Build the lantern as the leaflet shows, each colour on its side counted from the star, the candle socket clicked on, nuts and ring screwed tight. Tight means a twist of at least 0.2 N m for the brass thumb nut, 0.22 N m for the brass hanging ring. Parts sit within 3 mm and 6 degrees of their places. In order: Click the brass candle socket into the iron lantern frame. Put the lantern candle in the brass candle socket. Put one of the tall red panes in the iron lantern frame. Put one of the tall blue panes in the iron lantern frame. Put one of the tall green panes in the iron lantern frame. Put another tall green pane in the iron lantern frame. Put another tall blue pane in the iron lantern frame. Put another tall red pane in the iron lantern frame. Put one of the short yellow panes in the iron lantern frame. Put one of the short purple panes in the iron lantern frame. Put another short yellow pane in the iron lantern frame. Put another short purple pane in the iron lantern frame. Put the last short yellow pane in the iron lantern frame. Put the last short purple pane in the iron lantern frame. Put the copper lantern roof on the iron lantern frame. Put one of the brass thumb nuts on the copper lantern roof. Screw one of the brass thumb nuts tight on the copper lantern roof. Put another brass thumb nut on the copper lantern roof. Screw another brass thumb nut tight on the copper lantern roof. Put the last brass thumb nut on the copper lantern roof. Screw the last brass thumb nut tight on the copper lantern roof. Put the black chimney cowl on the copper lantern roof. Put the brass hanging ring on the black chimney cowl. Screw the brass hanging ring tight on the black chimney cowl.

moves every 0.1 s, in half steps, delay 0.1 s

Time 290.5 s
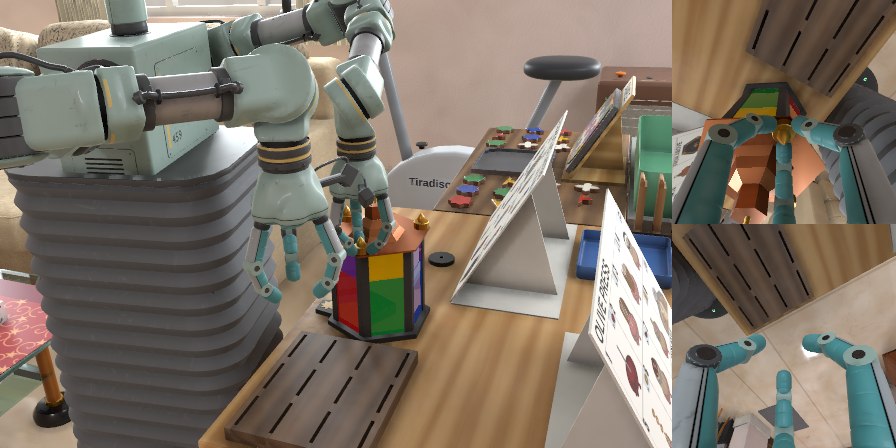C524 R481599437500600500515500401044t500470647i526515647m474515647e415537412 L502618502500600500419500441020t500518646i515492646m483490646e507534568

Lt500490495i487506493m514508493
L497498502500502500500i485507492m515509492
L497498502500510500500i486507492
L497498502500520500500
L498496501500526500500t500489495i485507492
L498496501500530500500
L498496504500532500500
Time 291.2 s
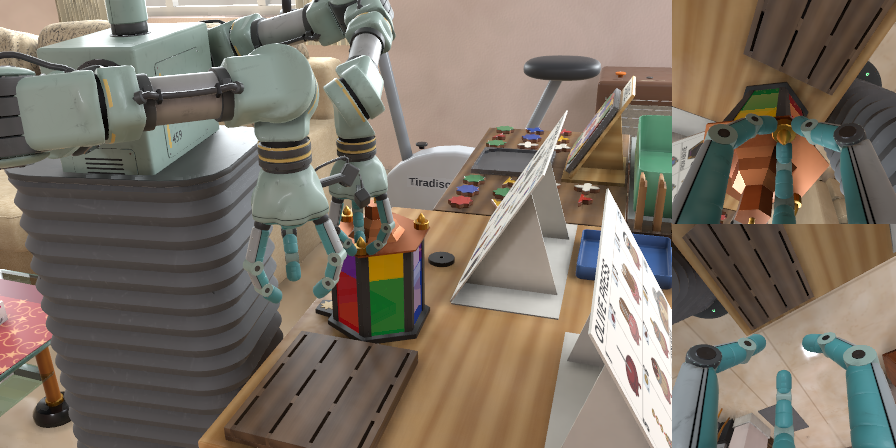C524 R481599437500600500515500401044t500470647i526515647m474515647e415537412 L502618502500600500413500450019t500517646i514491646m483491646e507534568

L498498504498532501500
L498498504498532501500i487510492m517507492
L498498504500532500500
L498496504500532500500t500488493i486512490m520506490
L498496504500532500500t500486493i485514489m522506489
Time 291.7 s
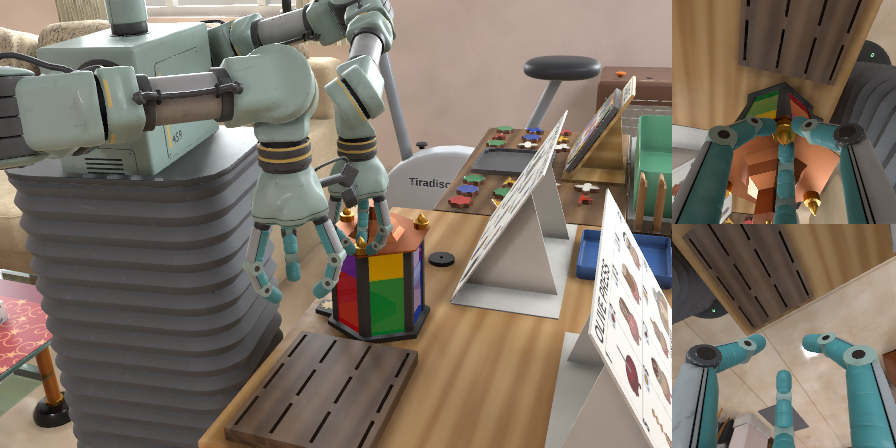C524 R481599437500600500515500401044t500470647i526515647m474515647e415537412 L502618502500600500405500470019t500517646i513490645m482494646e507534568

L498496504500532500500t500484491i483516487m524507487
L498496504500532500500i483517486m525507486
L498496504500532500500t500483491i482518486m526507486
L500496503500532500500m526506486
L500496503500532500500i482519486m527506485
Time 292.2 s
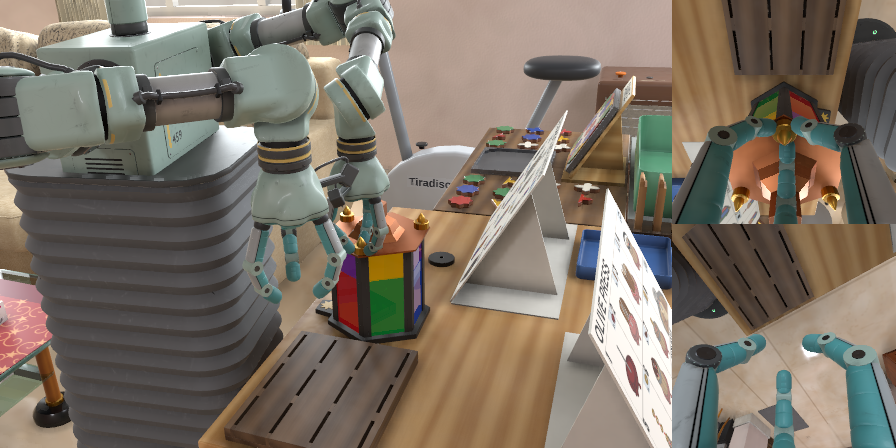C524 R481599437500600500515500401044t500470647i526515647m474515647e415537412 L502618502500600500400500493018t500517645i512489645m482495645e507534568

L500496503499532498500i483520485m528505485
L500496503499524498500i484521486m528504485
Li485522486m529502485
hold
hold
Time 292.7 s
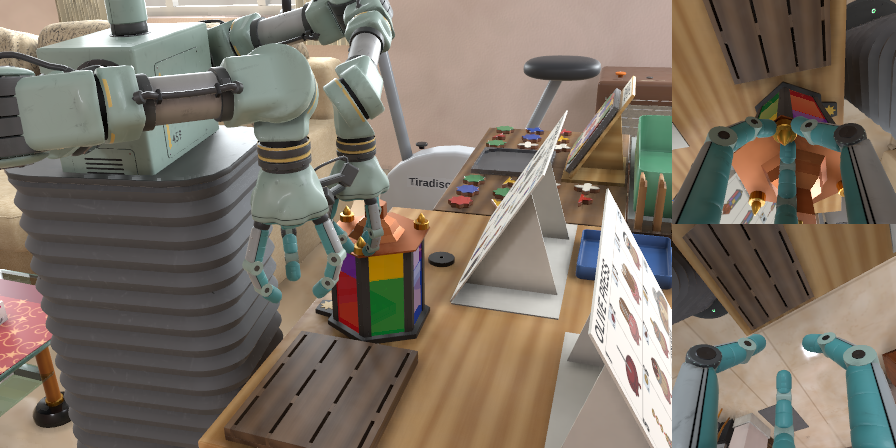C524 R481599437500600500515500401044t500470647i526515647m474515647e415537412 L502618502500600500400500507018t500517645i512489645m482495645e507534568

Li485522485m529502485
hold
Lt500491496i490510494m514504494
L500498503t500499500i499500500m500501500
Lt500501500i501499500m499500500
Lt500502500i503499500m498498500
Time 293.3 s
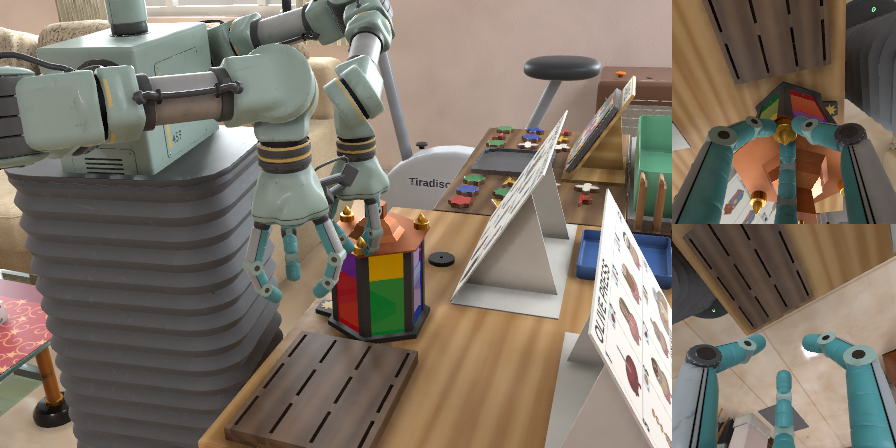C524 R481599437500600500515500401044t500470647i526515647m474515647e415537412 L502618502500600500400500507021t500519646i513489646m480495646e507534568

L498498504t500503500i504499500m498497500
Lt500503500m498497500
L498482504t500503500i502499500m497497500
L497458502t500503499
L495428511500486500500t500500499m498499500
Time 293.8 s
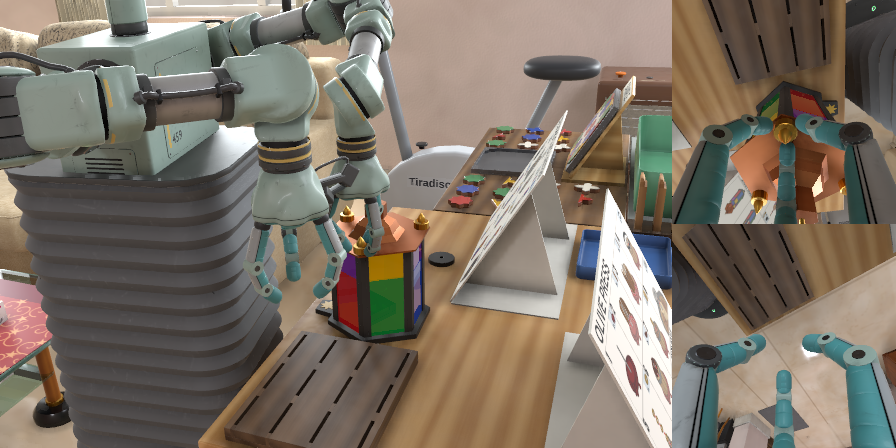C524 R481599437500600500515500401044t500470647i526515647m474515647e415537412 L502615502500600500400500507030t500524645i517487645m477491646e506532569

L492408526498464501500t500501500i503500500m500498500
L489404550500432500500t500501501i504500501m501498501
L488412571500402500500i504500501m501497501
L485432591500382500500t500501501i503500501
L483456602500372500500
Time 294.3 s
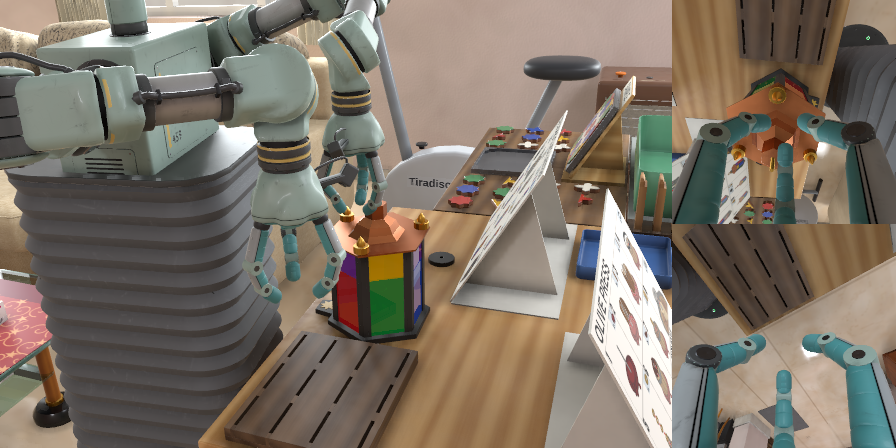C524 R481599437500600500515500401044t500470647i526515647m474515647e415537412 L501600511500600500407500462033t500525646i521487646m478488646e506520579

L482482610500368500500m500499500
L480504611500368500500i501500500
L481528603500380500500
L484550586500398500500
L486564562501426502500
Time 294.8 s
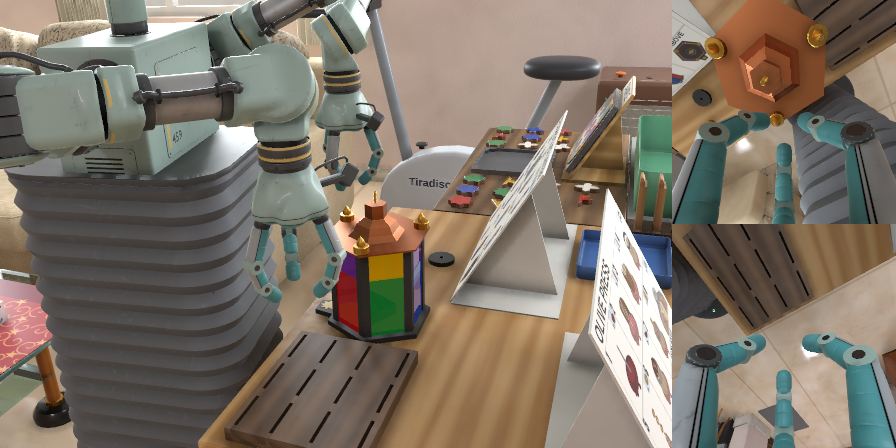C524 R481599437500600500515500401044t500470647i526515647m474515647e415537412 L497602533501600500472500404034t500525647i522487646m478487647e509518597

L492570536501456502500
L496558518
L498536507
hold
hold
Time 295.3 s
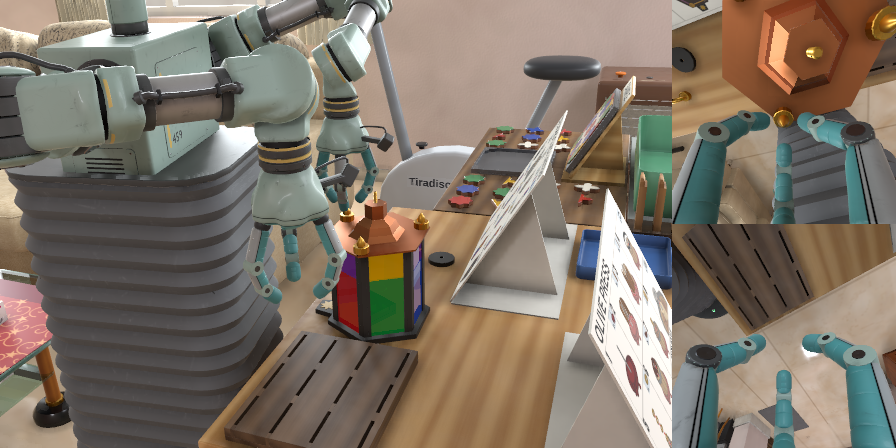C524 R481599437500600500515500401044t500470647i526515647m474515647e415537412 L497611536500600501485501401034t500525647i522487646m478487647e512525599

hold
hold
L498516504t500499500i499500500m501500500
L498530504
L498538504
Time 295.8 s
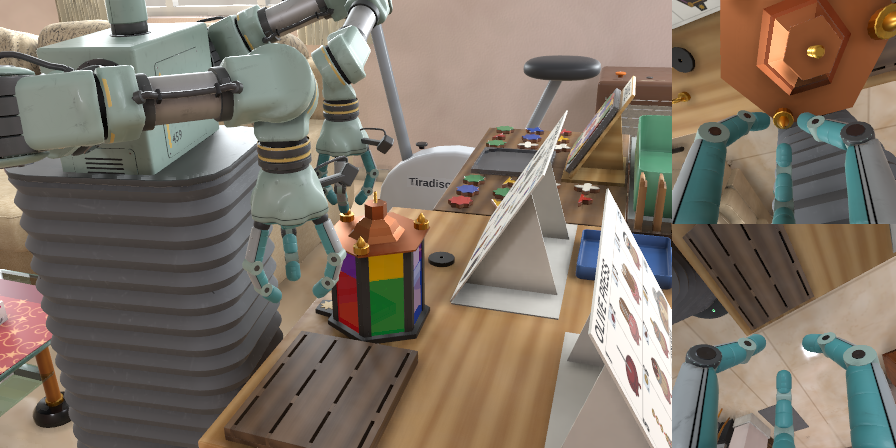C524 R481599437500600500515500401044t500470647i526515647m474515647e415537412 L497613536500600501485500401033t500524647i521487646m478487647e512526599

L498532504e506518491
L498520504
hold
hold
Lt500496500i497502500m503502500
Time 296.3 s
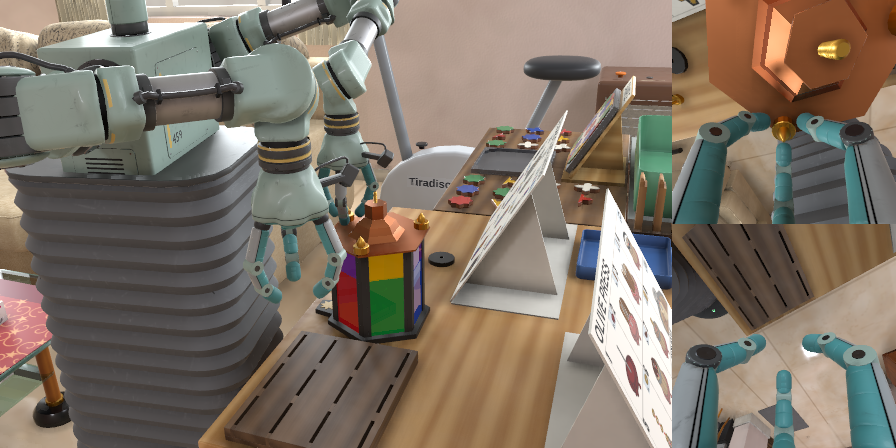C524 R481599437500600500515500401044t500470647i526515647m474515647e415537412 L497618536500600501485501401032t500524647i521487646m479487646e513528598

L498498501t500495500i496503500m504503500
Lt500495500
Lt500496500i496503500m504503500
Lt500496498i494503497m506503497
Lt500489494i486508492m514508492
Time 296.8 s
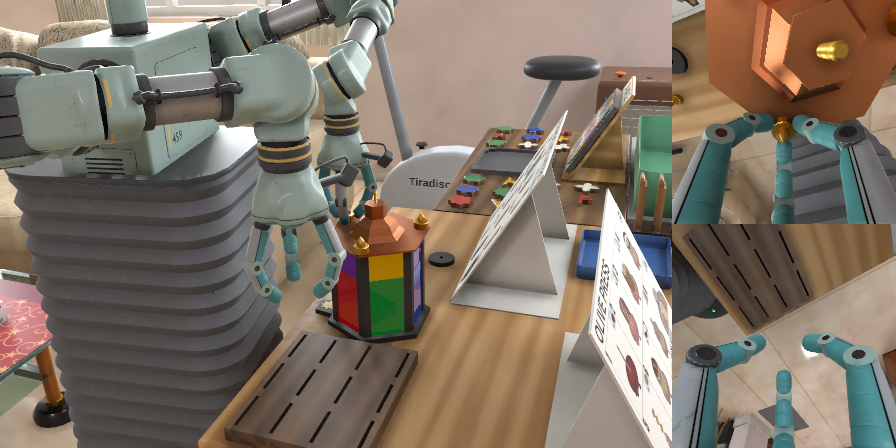C524 R481599437500600500515500401044t500470647i526515647m474515647e415537412 L497618536500600501485500401022t500519647i517490647m484491646e513528597

Lt500492496i490506494m509505495
Lt500491496i488507494m510506495
Lt500488494i484509491m514508492
L497496502499508498500t500487494i483510491m515508492
L498496504499518498500
L498496504500528500500
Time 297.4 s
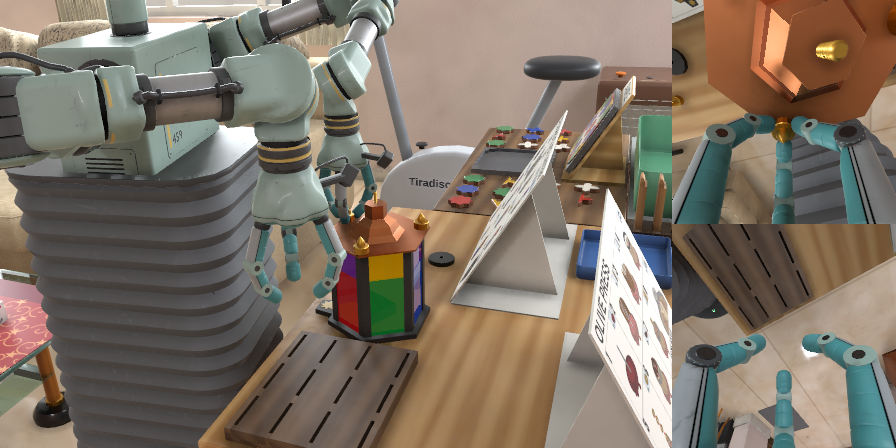C524 R481599437500600500515500401044t500470647i526515647m474515647e415537412 L497618536500600500480500402019t500517646i516490646m485492645e513528597

L498496504500530500500
L497496502500532500500
L497496502500532500500t500486493i484513489m517507490
L497496502500532500500t500484492i482515488m520508489
L497496502500532500500t500482491i481517486m522508487
